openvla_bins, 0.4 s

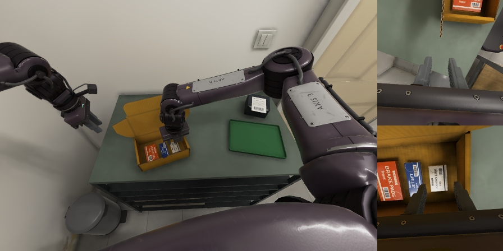R -62 66 689, -6 47 88, 94 -28 21, 46. L -348 2 580, 19 54 82, 34 74 -57, 28. Base. Head -16 52. Camera 669, 0 -61 -79

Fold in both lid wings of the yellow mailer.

171 97 114 126 99 88 65 128 128 128 128 128 128 64 128 128 128 128 128
